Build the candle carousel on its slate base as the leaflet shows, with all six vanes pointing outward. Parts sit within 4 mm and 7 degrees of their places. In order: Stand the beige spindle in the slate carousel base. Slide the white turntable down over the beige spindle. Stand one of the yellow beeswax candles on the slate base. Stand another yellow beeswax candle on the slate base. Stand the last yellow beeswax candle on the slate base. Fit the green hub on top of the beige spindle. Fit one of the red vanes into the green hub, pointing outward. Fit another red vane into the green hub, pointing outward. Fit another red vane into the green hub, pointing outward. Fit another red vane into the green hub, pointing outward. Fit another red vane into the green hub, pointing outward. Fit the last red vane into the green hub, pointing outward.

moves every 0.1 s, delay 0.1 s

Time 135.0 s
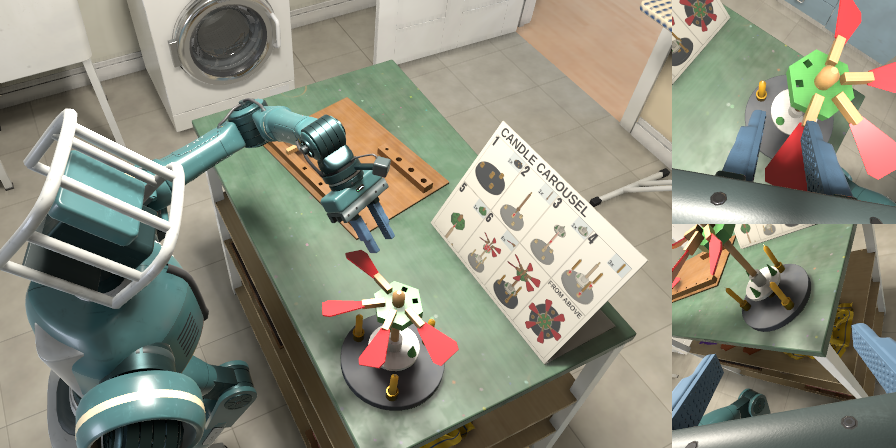C551 R504743327537550578577531444110e429766271 L520725427550577459436501423032e456721499

L477521565501480501500
L477522566501479501500
L477522566500479501500
L476523564500480501500
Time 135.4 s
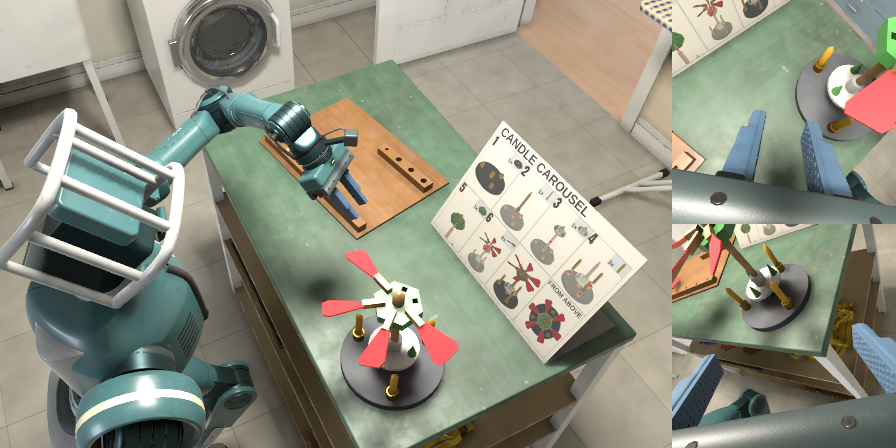C551 R504743328537550578577531444110e429766271 L510734454559577476461501408032e437727516

L476524565500480501500
L477523564500480501500
L476523565501479501500
L476523564501479501500
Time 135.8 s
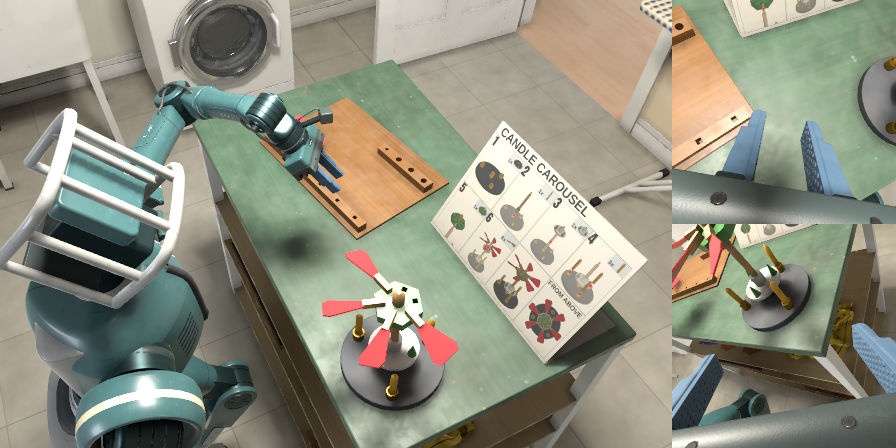C551 R504743327537550578577531444110e429766271 L500743481563577493489500401032e412730525

L476524564500480501500
L475524565500480500500
L475524565500480500500
L475524563500480501500
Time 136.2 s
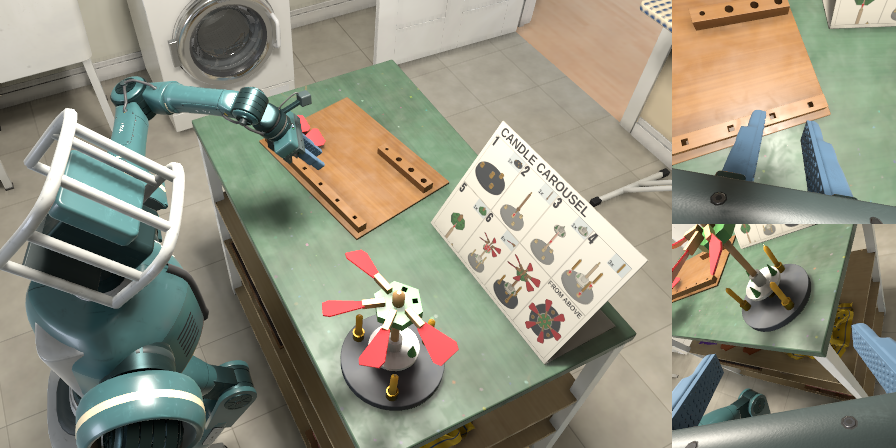C551 R504743328537550578577531444110e429766271 L489753508562577512518500402032e388728526

L475524564500480501500
L475524564501480501500
L476522559501481500500
L478521553500482500500e487498496
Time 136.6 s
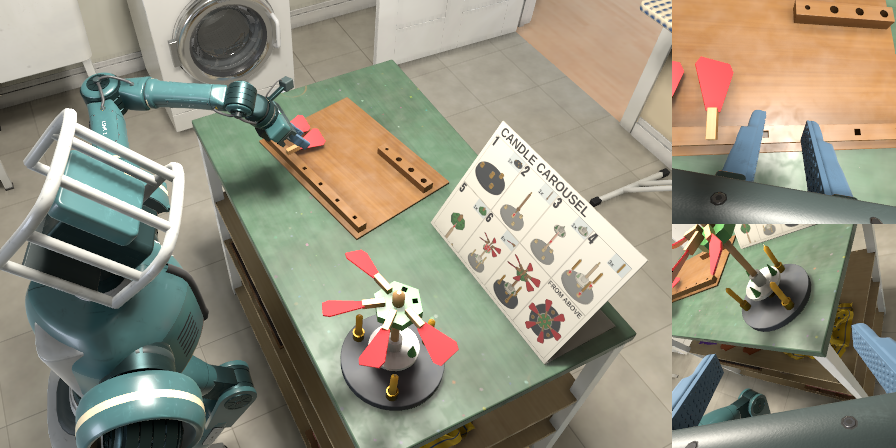C551 R504743327537550578577531444110e429766271 L478763534555578529545501411032e374723522

L482517543500486500500e492500497
L488511530500491500500
L493506515500495501500
L498502505
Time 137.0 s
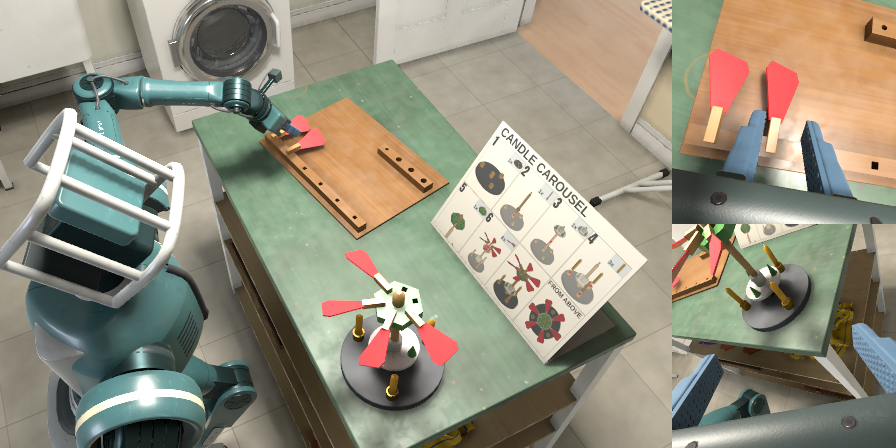C551 R504743328537550578577531444110e429766271 L471769550550578538560500420032e370722521

hold
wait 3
L501499499
hold
hold
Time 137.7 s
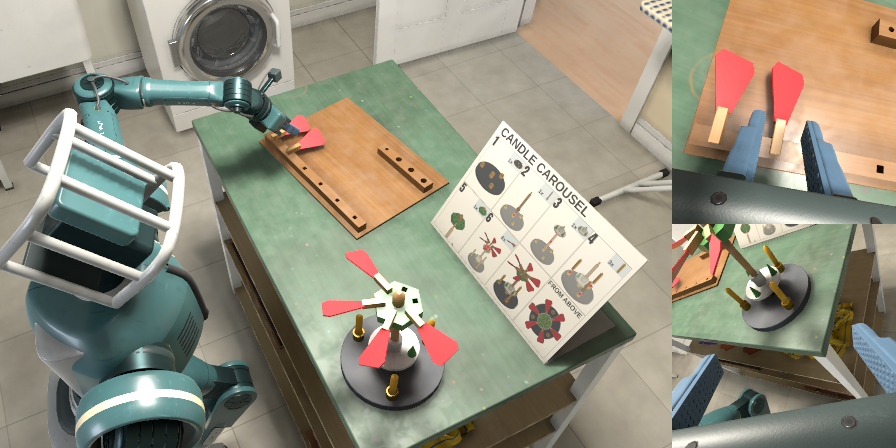C551 R504743327537550578577531444110e429766271 L471769551549578538561501421032e370722521

hold
L502509500
L503520501
L503530501
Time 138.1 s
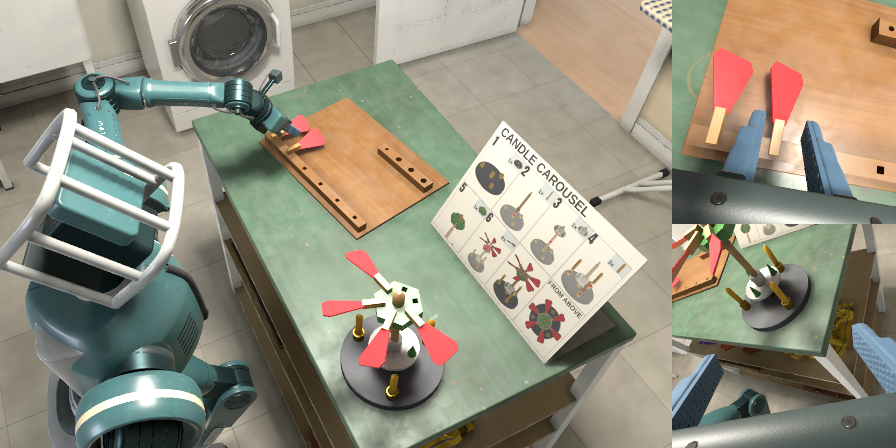C551 R504743327537550578577531444110e429766271 L472773551549578538561501421032e371723521

L502533501500499499500
L501529500
L500522499
L500513499
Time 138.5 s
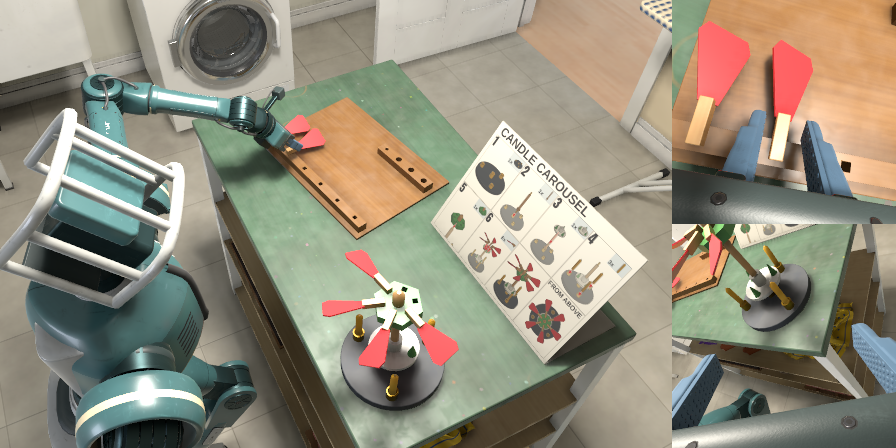C551 R504743328537550578577531444110e429766271 L473783551549578539562500421032e373724522

L500506500
hold
hold
L499500500500500501468
hold
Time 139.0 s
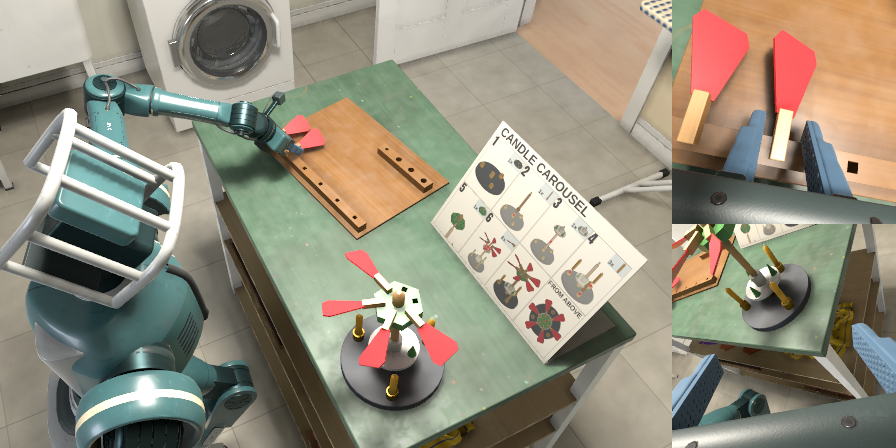C551 R504743327537550578577531444110e429766271 L473786551549578539562500421032e374724522

L500500500500500500500
hold
hold
hold
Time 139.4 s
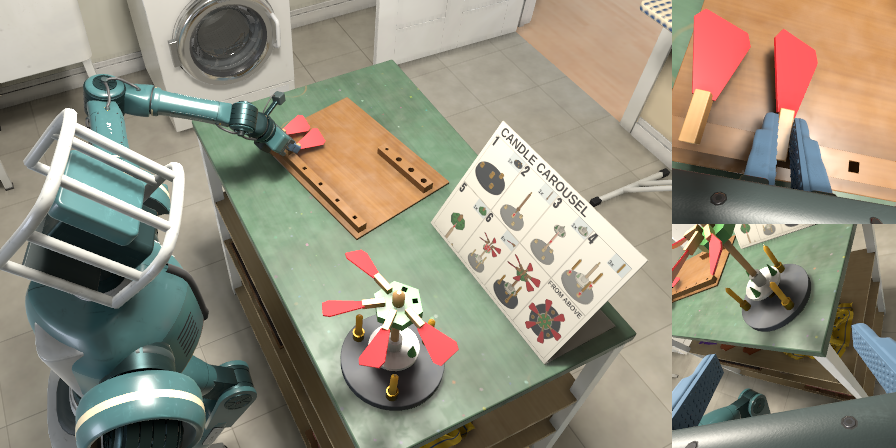C551 R504743328537550578577531444110e429766271 L472786551549578539562501421011e374724522

hold
L500498500501500499500
L500495499502500498500
L500491499
L500487500
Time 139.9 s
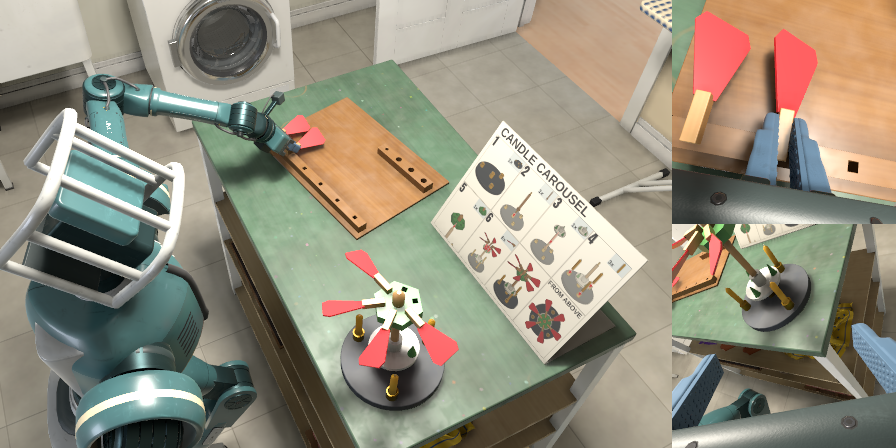C551 R504743328537550578577531444110e429766271 L472785551550577540562501421011e373724522

L500482500
L500479500
L500485500
hold
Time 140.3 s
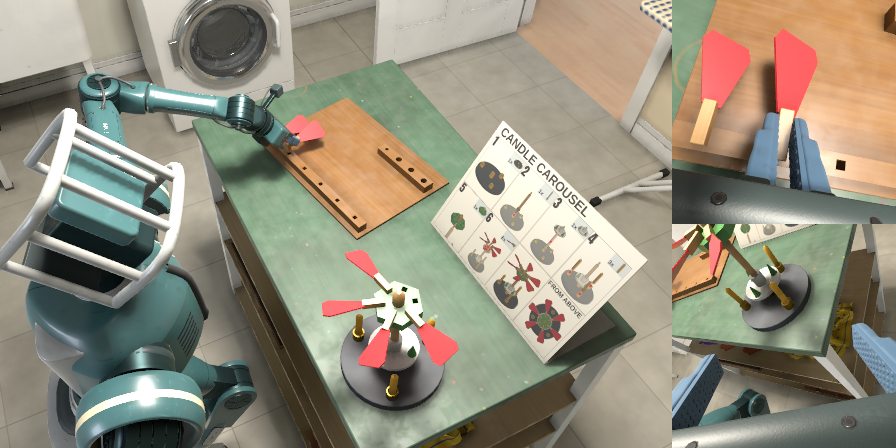C551 R504743327537550578577531444110e429766271 L472778551550577540562501421011e371723521

hold
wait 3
L500500501
hold
hold
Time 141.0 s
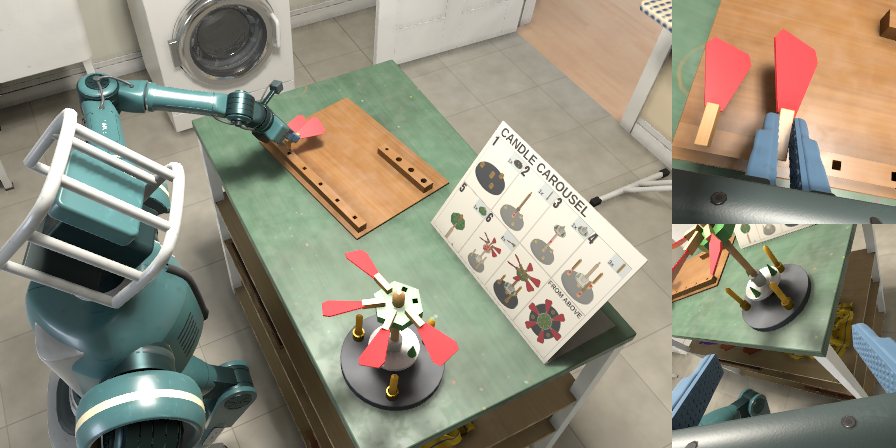C551 R504743327537550578577531444110e429766271 L472777551550577540562501421011e371723521

hold
L502487496500501499500
L505474491
L510469483500502500500
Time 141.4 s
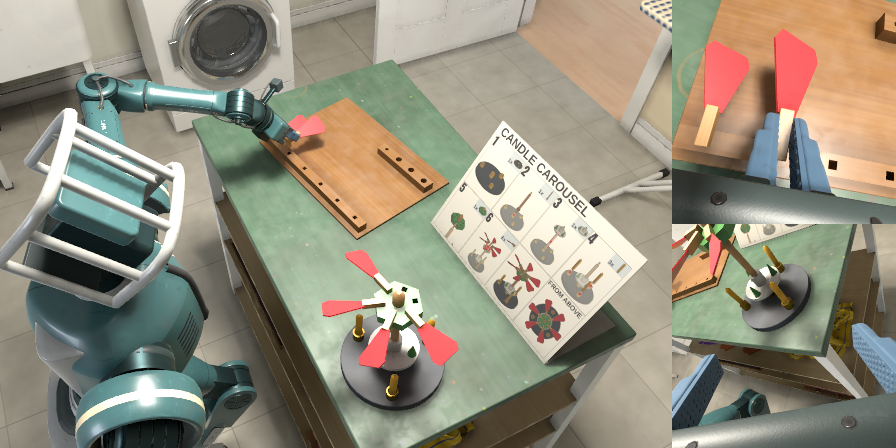C551 R504743328537550578577531444110e429766271 L473773550551576540561500421011e371722521

L515475474500503501500
L521477464500504500500
L526475454500504500500
L530473448500505500500
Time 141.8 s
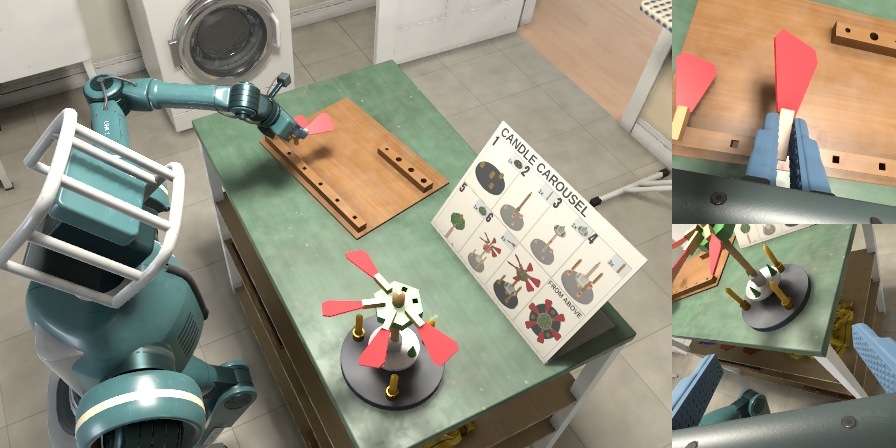C551 R504743328537550578577531444110e429766271 L480762538553576537558500418011e375724523

L531472447500506500500
L532472445500506500500
L531472445500505500500e562509501
L532471444501506500500e565502496
